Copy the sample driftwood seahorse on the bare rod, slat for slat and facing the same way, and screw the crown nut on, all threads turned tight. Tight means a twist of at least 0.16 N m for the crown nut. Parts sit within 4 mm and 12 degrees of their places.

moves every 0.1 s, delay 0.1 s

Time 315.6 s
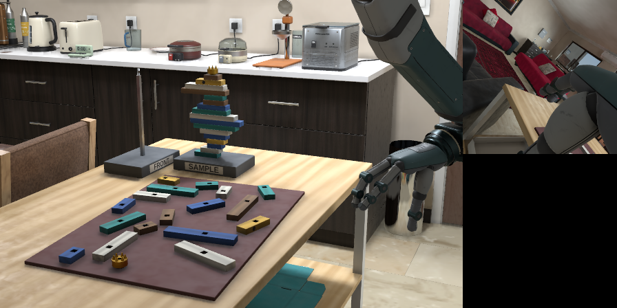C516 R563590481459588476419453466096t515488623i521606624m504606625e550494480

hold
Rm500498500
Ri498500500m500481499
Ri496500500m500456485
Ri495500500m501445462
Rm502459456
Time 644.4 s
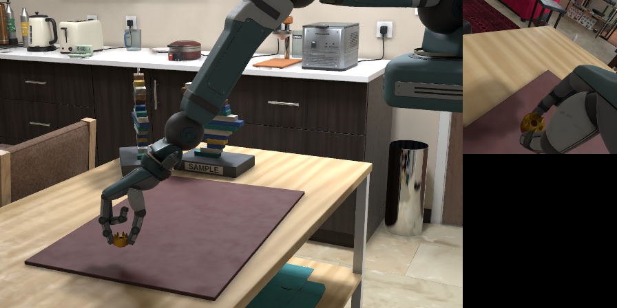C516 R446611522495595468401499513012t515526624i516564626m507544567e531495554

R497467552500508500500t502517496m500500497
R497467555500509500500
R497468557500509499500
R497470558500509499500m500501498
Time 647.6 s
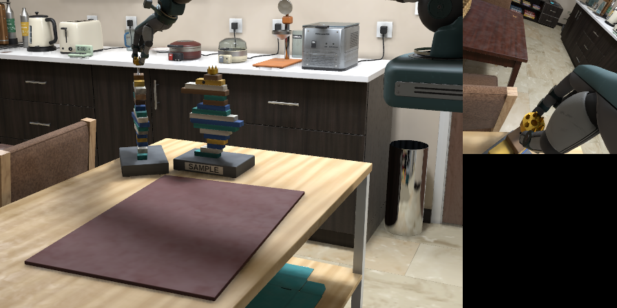C516 R434551680474595483442499582013t516527624i516564626m507545562e542491621

R499503500
R500503500
R500504500
hold
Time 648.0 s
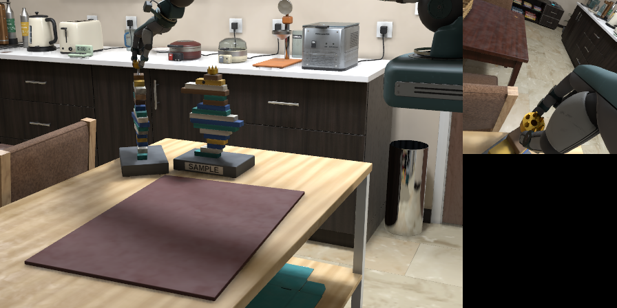C516 R434553680474595483442498581013t516527624i516564626m507545562e542493621

hold
hold
R500502500
R500505500
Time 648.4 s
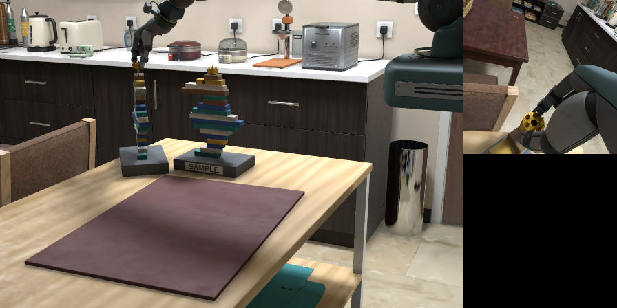C516 R434554680474595483442498581013t516527624i516564626m507545562e542493621

R500505500
R500502500499502501500
R502502500495510508500
R504503501491518515500
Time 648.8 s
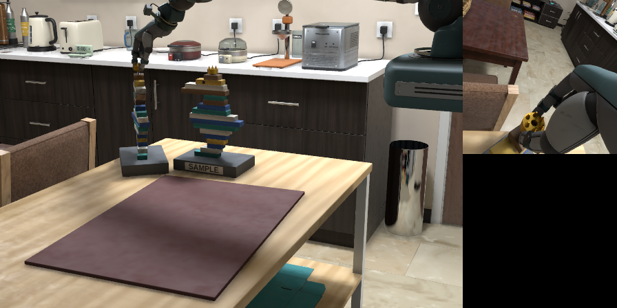C516 R434555680471594483444498583013t515526624i516563626m507545562e542494621

R505503501490520520500
R505504500491518522500
R505504500492516524500
R505504500493513523500t504516496
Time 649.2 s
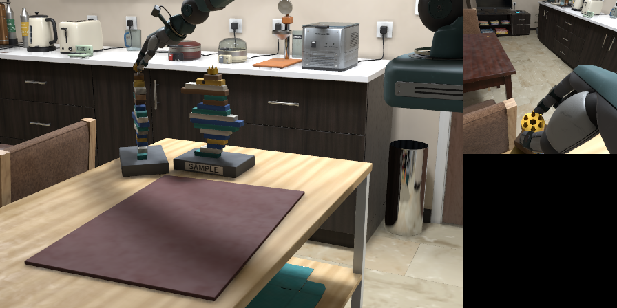C516 R435555680439577482469498595012t515527624i516564626m507545562e545482620

R504503500496508515500
hold
hold
hold
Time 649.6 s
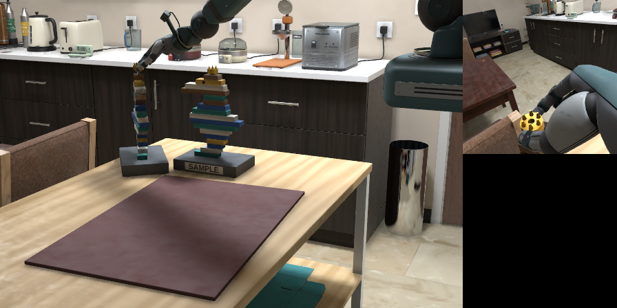C516 R435556680425564485479498598013t517526624i516564626m507545562e546479620

R500500500500500499500t501508499i501491498
R499499500501498496500t499500500i500499500
R497498499505491485500t500498500i500502500
R495497499509484474500t500496500i500504500
R494497499513478470500t500494500i500508500m500499503
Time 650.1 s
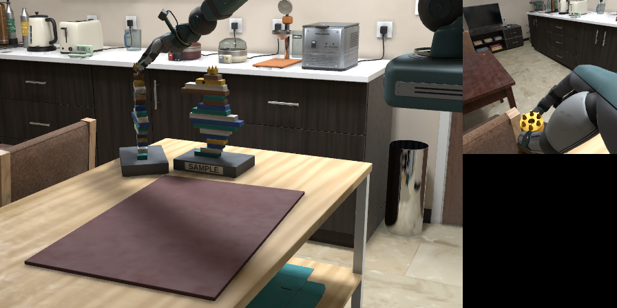C516 R435556680437576483470497595016t517525624i516566626m507545562e545481620

R495496499515473471500t499496500i500507499m500499507
R496497499517471475500t499500500i500504499m500498507
R496498498518470480500t499501500i499501500m500499507
R496499496520469483500i499499500m500500505
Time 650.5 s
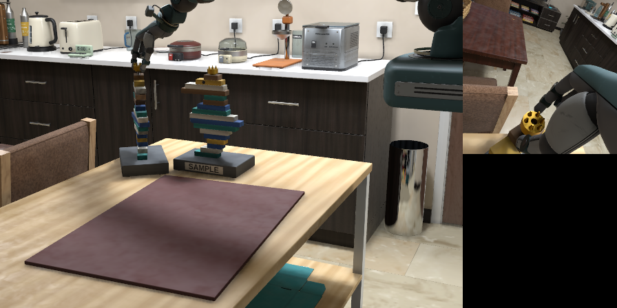C516 R434555680480597488433495574022t516521624i516573625m507543569e541497621

R497499495522468486500e493537498
R497499496522470489500m500501502e497503496
R499499496521474492500
R500498496522475495500
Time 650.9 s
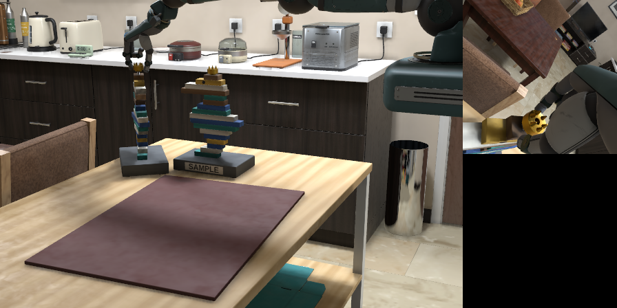C516 R434555680499599516407493535021t516521624i515572625m507543573e539499619

R502503495526474496500
R501502494530473499500
R502503494534475502500
R504502496530481503500
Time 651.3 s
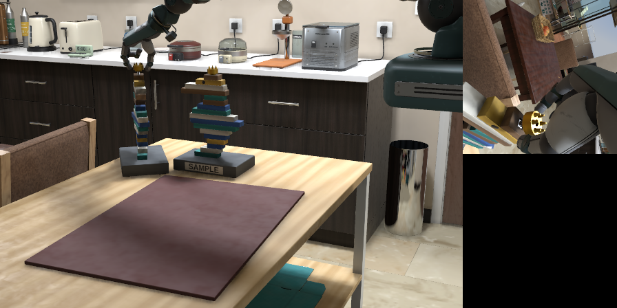C516 R434555679489584553401491493021t516521624i515572625m507544574e542482615

R503502498516491502500
hold
hold
R500500500500500500500
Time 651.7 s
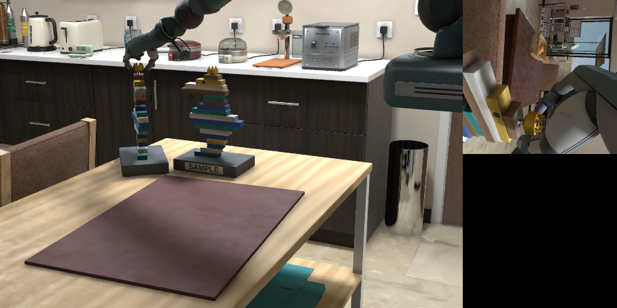C516 R434555679479570568403491479021t516521624i515572625m507544574e543479614

hold
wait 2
Rt499504500i500496500
Rt499505500i500495500
Rt500505500i500495500
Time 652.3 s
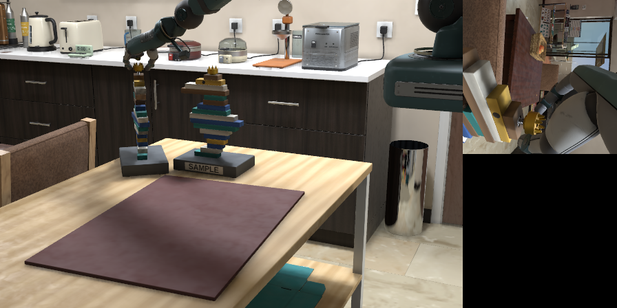C516 R434555679479570568403491479017t515524624i515569625m507544574e543479614

Rt500505500i500495500
Rt500504500i500495500
Rt500501499i500498499
Rt500507498i501492498m500500499
Rt501513496i502487496m500500497
R500499500499501500500t501515496i502484496
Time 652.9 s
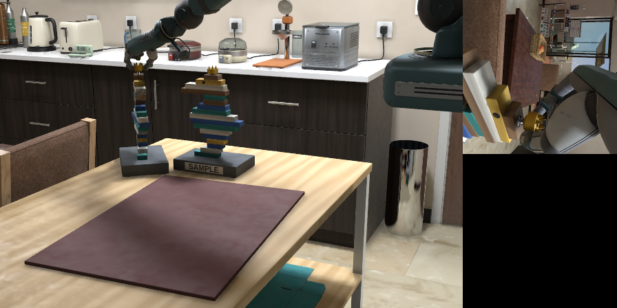C516 R434555679479570568403491479012t515528624i515566625m507544573e543479614

R499498502486508499500t501515496m500500497
R498496504471518497500i502485495m500500497
R498496506465525499500t502515496m500500497
R499497506466529503500m500500497
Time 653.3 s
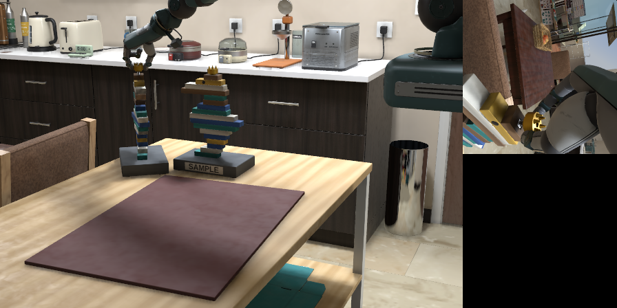C516 R434555679491588548400490499011t514528624i515565625m507544569e542483616

R500498505469532507500
R501499505471534510500m500500497
R503499505473534514500
R504500504476534518500t503515496m500500497
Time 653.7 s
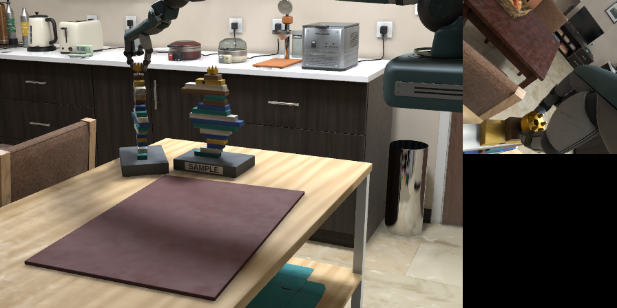C516 R434555680493600505414491550011t514528624i515565625m507544566e540497620

R505501503478533523500
R506502502479532526500
R506503501482529531500m500501499
R506504500484525534500
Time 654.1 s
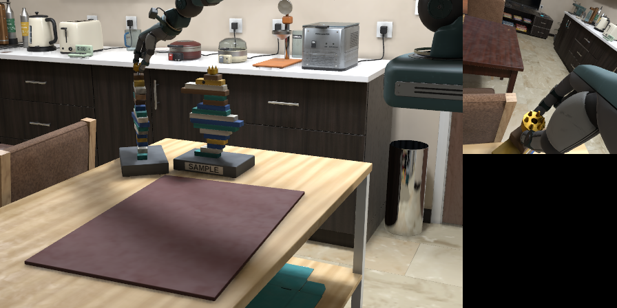C516 R435555680449585485457490590012t514528624i515565625m507544564e545481620

R505503500490516524500
hold
R501500500499501502500
hold
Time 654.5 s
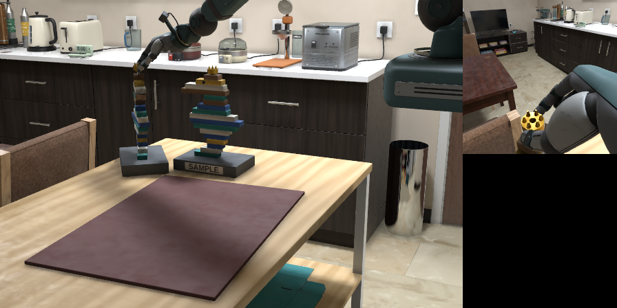C516 R435556680430571486472491596012t515528624i515565625m507545563e546479619

hold
R500499500501499499500t502513497i502487497
R499499500502498496500t501505499i501495499
R497498500506490484500t500499500i500501500
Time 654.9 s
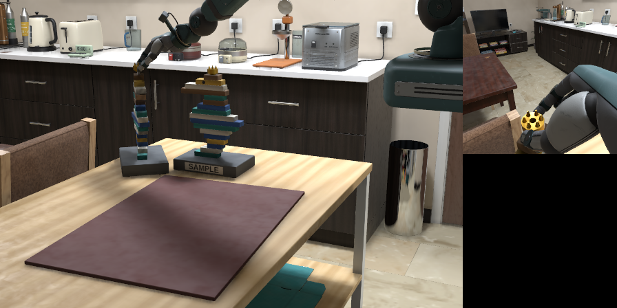C516 R435555680431571486472491595012t515528624i515566625m507545563e546479619

R495497500512481472500t500497500i500503500
R494497500516475469500t500496500i500504500
R495497499519471472500
R496497498521468476500t500498500
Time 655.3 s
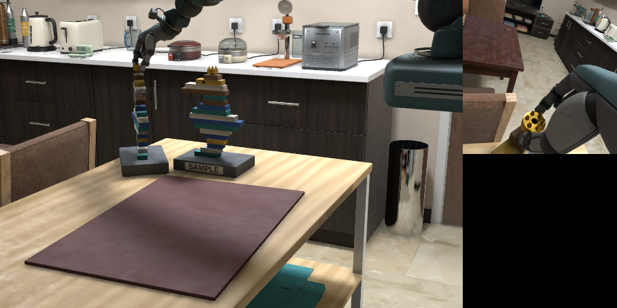C516 R434555680468594488441490580018t515524624i515569625m507545563e544485620

R496498496523466479500
R497500495525466483500t500499500m500499505
R498501494527466487500t500499500i500501500m500498507
R500501494530467491500m499498508
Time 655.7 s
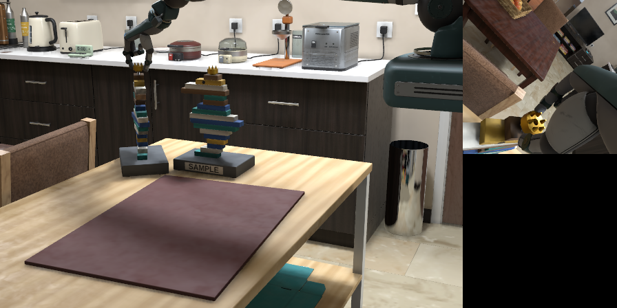C516 R434555680496599516408491537019t515523624i515570625m507544566e540496620

R501502494533469495500t500499500m499500506
R502503494536471499500m500500502
R503504495535476502500m500500502
R503502497522486502500m500500502
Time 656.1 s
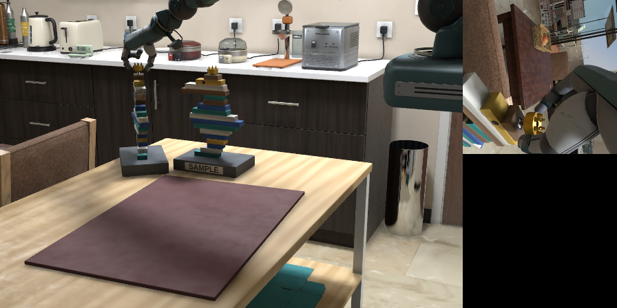C516 R434556679482575563402490483020t515522624i515572625m506543572e543480615

R501500499508496501500
Rm500501501
hold
Rt500504500i500495500
hold
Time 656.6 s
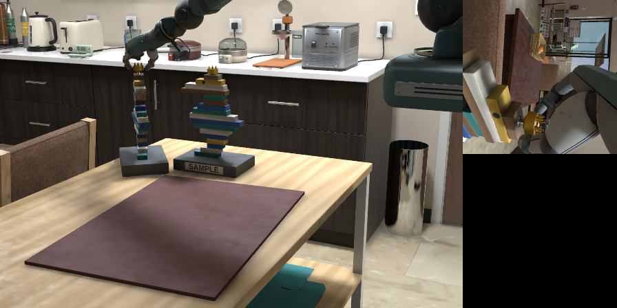C516 R434555679478570568403491479020t515522624i515572625m506543574e543479614

Rt500504500i500495500
Rt500504500i500495500
Ri500499500
Rt500502499i501497499
Rt500507498i501491497m500500498
Rt501513497i502485496m500500497
R500500501497501499500t501514496i502485496m500500497
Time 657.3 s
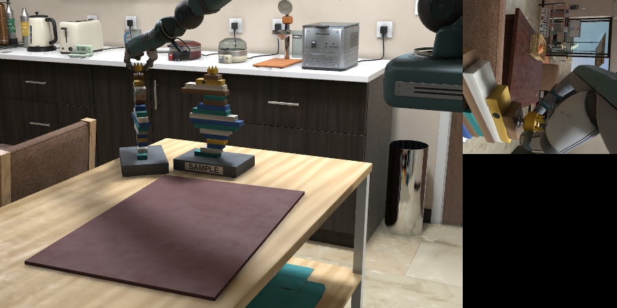C516 R434555679479571568403491479013t515527624i515566625m506544573e543479614

R499498503483510498500t501514496m500500497
R498497505470520498500t502514496i502485496m500500497
R498497506465526500500m500500497
R499497506466530503500m500500497
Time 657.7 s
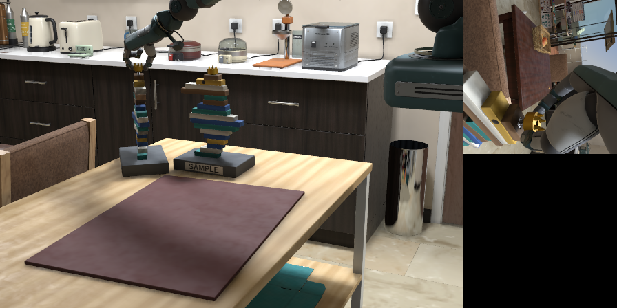C516 R434555679492589546401490501012t515528624i515565625m507544569e541488617

R500498505469532507500
R501499505471534511500m500500497
R503500505474535516500
R504500504476534519500m500500497
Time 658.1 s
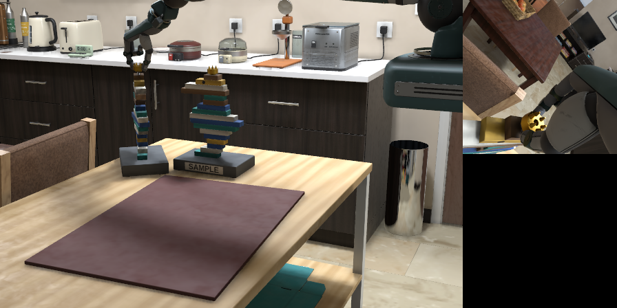C516 R434555680492600504416491553012t515528624i515565625m507544566e541495620

R505501503478533523500
R506502502480531527500
R506503500482528531500m500501499
R506504500485523532500
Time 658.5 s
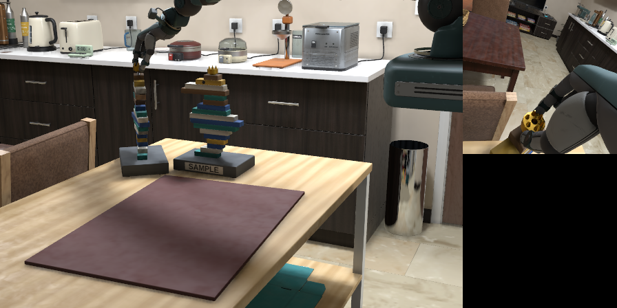C516 R434555680459590486449490586012t515528624i515565625m507544564e544484620

R505502500491513521500
R502501500497505508500
R501500500
hold
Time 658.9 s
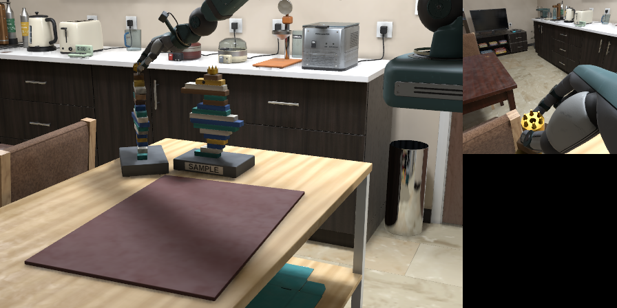C516 R435556680430570486472491596012t515528624i515565625m507545563e546479619

Rt502510498i502489497
R500499500501499499500t500504499i500496499
R499499500502498496500t500499500i500501500
R497498500506491484500t500497500i500503500
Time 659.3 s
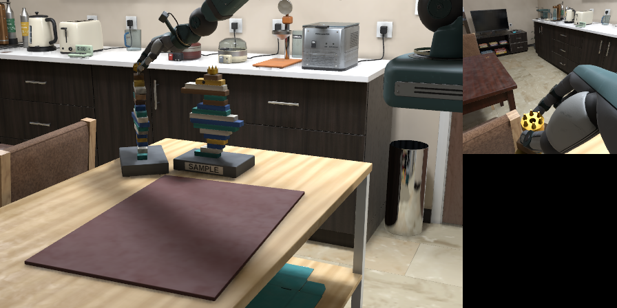C516 R435556680431571486472491595013t515527624i515566626m507545563e546479619

R495497500512482472500t500496500i500504500
R494496500516474469500
R495497499519470471500i500503500m500500502
R496498497521468476500m500499506
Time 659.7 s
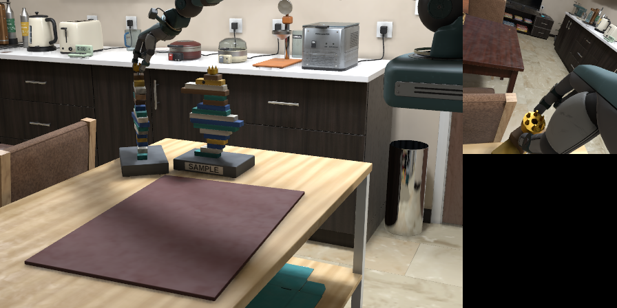C516 R434555680468594488441490580019t515524624i515570626m507545563e544485620

R496499496523467480500
R497500495525466483500t500499501m500500506
R498501495528466487500m500500506
R500501495530467491500
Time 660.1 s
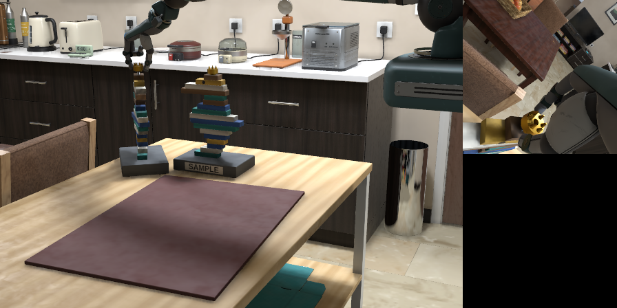C516 R434555680496599516408491537020t515522624i515572626m507544570e540496620

R501501494533469494500
R502503494536471499500
R503504494535476502500
R503502496522486502500
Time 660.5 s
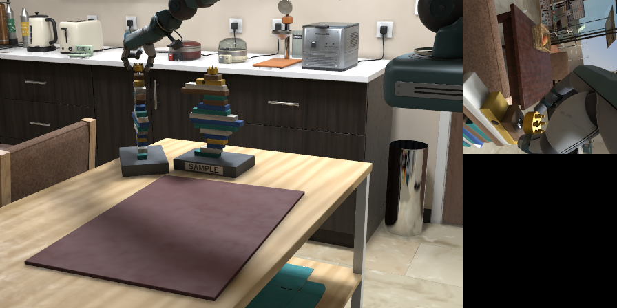C516 R434556679484579559401490487020t515522625i515572626m507544574e542483616

R501500499508496501500
R500500501
hold
hold
hold
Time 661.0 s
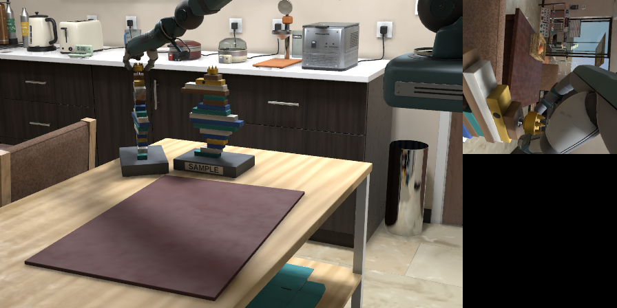C516 R434555679479570568403491479020t515522625i515572626m507544574e543479614

Rt500507500i500495500
hold
Ri500494500
Rt500501500i500497500
Rt501507498i501494498
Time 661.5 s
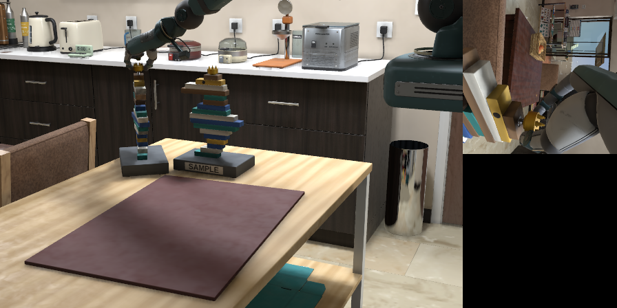C516 R434555679479571568403491479014t515527625i515568626m507544574e543479614

Rt501513496i501488496m500500497
Rt502518495i502484495
Rm500500497
R499499501491505499500m500500497
R498497504476515497500t502516495m500500497
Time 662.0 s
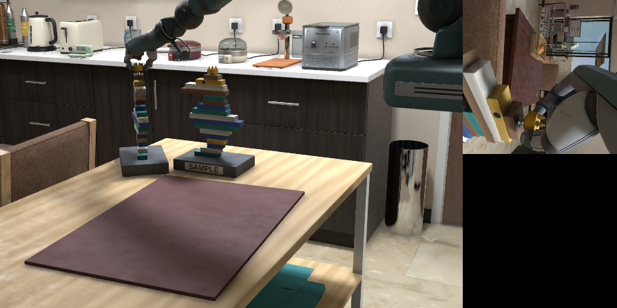C516 R434556679481574564402490482012t515528624i515566625m507544570e543480615

R497496505466523498500m500500497
R498497506465529502500
R499497506467532506500m500500497
R500498505470533509500
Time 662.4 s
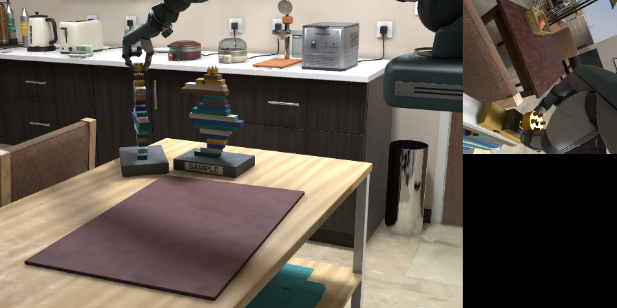C516 R434555679497596529403490521011t515528624i515566625m507544567e541490618

R501499504473534513500
R503500504475534517500m500501498
R504501503478534521500
R505501503479532525500
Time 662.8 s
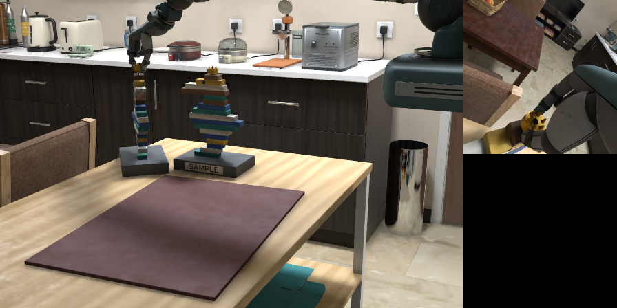C516 R434555680476597491433491574012t514528624i515566625m507545564e542489620

R506502502481530529500
R506504501483527534500
R505503500488518528500
R503501500495508514500
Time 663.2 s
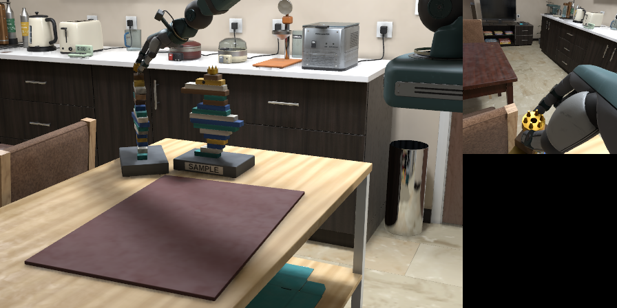C516 R435556680433573486470491595012t514529624i515566625m507545564e546479619

hold
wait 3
R500499501
R500499502
hold
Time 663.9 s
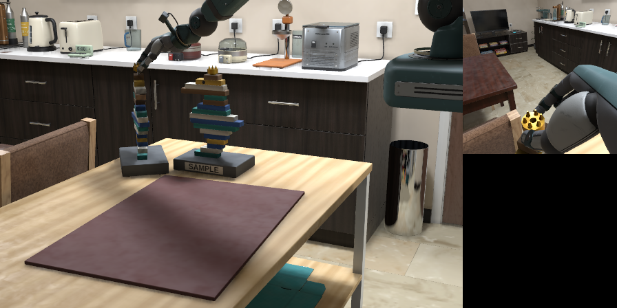C516 R435556680431571486472491596012t514528624i515566625m507545564e546479619

hold
R500499501500500499500t502508498i501493498
R500499501501498496500t500501500i500501500
R497498501506491485500t500498500i500502500
R495497501512482473500t500496500i500504500
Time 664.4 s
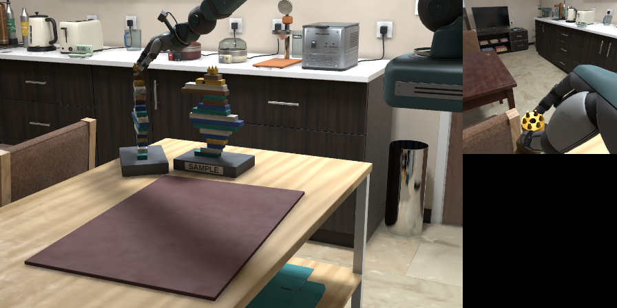C516 R435555680439578485466491593015t515526624i515567625m507545564e545480619

R494497500516474469500i500504500
R495497499519470471500i500502500
R496498498521468476500t500499500i500501500
R497499496523466480500
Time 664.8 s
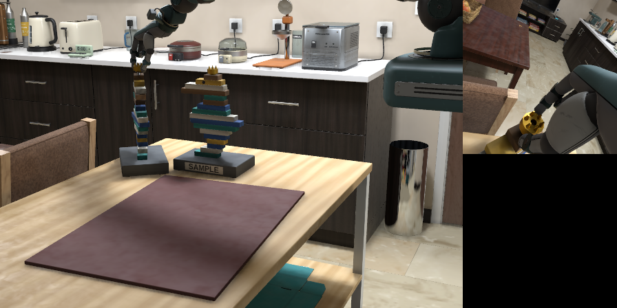C516 R434555680482598495426490567019t514523624i515570625m507545564e541492620

R497500495525466483500t500499500m500500502
R498500495527466487500i500501500m500499505
R500501494530467491500m500498507
R501502494533468495500m499499507
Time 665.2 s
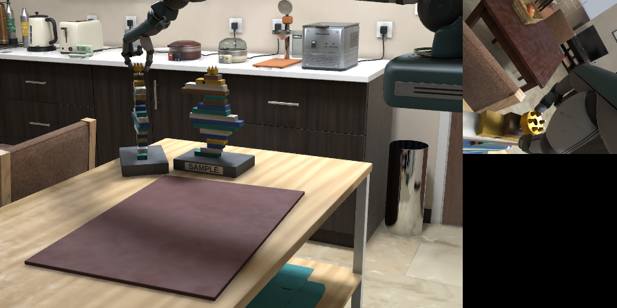C516 R434555680496595532402490518020t514522624i515571625m507544568e540491618

R502503494536471499500t501499500m499500505
R503504495535476502500m500500503
R503502497522487502500m500500502
R501500499508496500500
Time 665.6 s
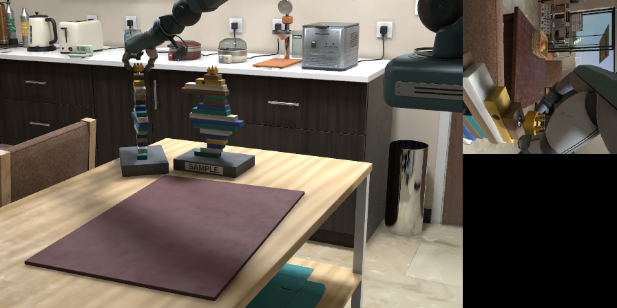C516 R434556679480572566402491481021t515522624i515572625m506543573e542481615

R500500500
R500500500500500500500
hold
hold
Rt500505500i500496500
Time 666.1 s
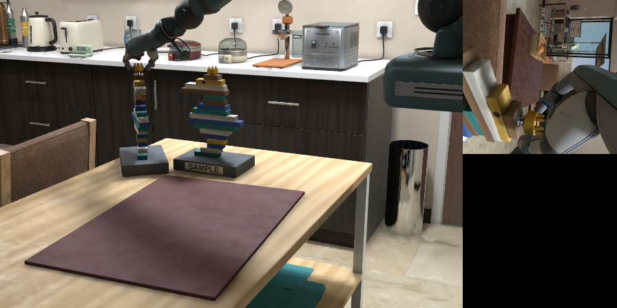C516 R434555679479570568403491479021t515522624i515572625m506543574e543479614

hold
Ri500496500
Rt500504500i500496500
Rt500504500i500501500
Rt500500499i500499500
Rt500505498i500493498m500500499
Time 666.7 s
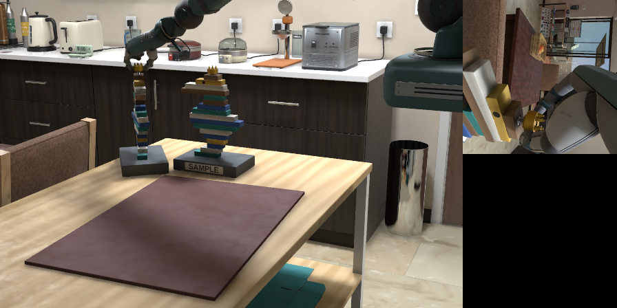C516 R434555679479570568403491479014t515527624i515569625m506543574e543479614

Rt501511497i502487497m500500497
R500500501497502500500t501515497i502484496
R499498503483510498500i502486496m500500497
R497497505469520497500t502514496m500500497
R497497506465526500500i502486496m500500497
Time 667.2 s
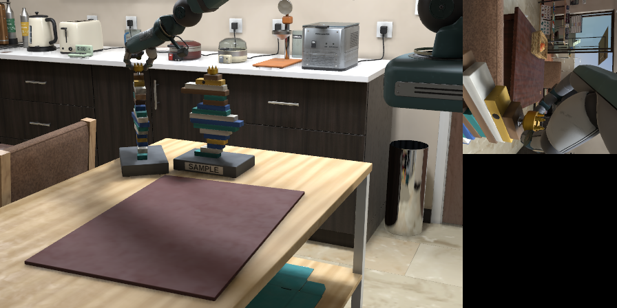C516 R434555679484578561401490486011t515528624i516567625m506543571e542481615

R499498506466530504500m500500497
R500498505469533508500m500500497
R501499505471534511500
R502500505474534515500m500500497
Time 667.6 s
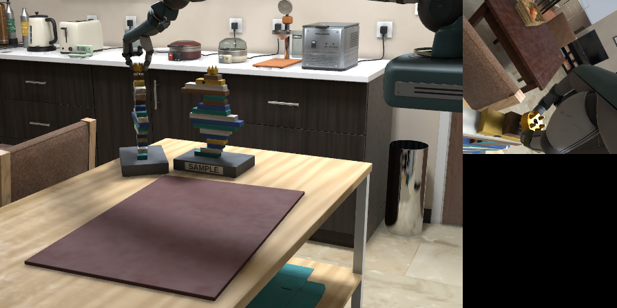C516 R434555680496599513409491541011t515528624i516566625m506543566e540497620

R503500504476534519500
R504501503478533523500
R505502502480531527500t503515496m500501498
R506503501483528532500
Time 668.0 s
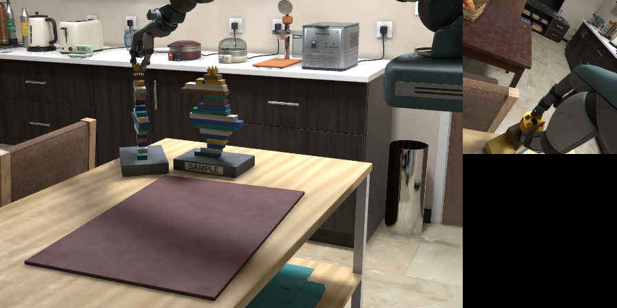C516 R434555680471595488439491578012t514527624i516565625m506543564e543488620

R506504501485523533500
R504502501491513521500
hold
R500500501500501501500
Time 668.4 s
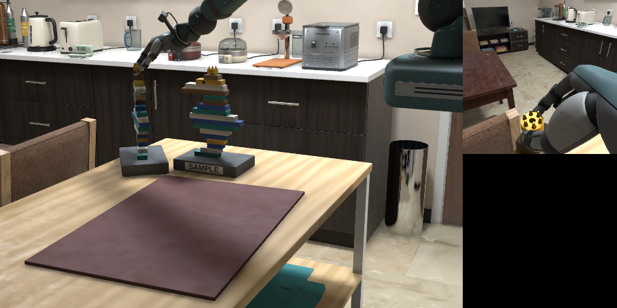C516 R435556680431571486472491596012t515528624i516565625m506544563e546479619

hold
R500499501500500500500t503511497i501491497
R500499501500500499500t501504499i500497499
R499499501501498496500t500499500i500501500
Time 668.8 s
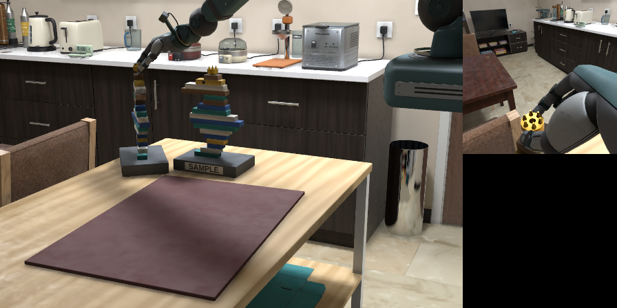C516 R435556680431571486472492596013t515527624i516566625m506544563e546479619

R497498500507490484500t500497500i500503500
R495497500512481473500t500497500i500504500
R494497500516475469500t500498500
R495498499519471471500i500501500
